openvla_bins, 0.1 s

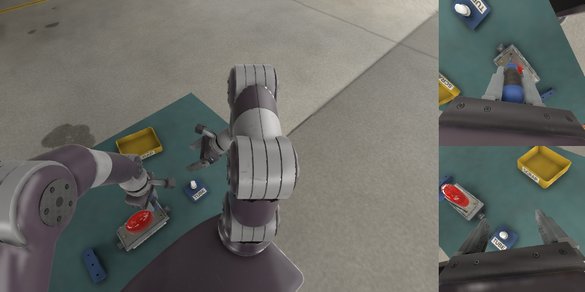R -102 43 804, -73 36 58, 5 -82 57, 85. L -221 181 692, 0 58 82, -15 81 -57, 30. Base. Camera 861, 0 -58 -82

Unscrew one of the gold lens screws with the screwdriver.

128 128 128 128 128 128 231 128 127 128 128 105 98 57 128 128 128
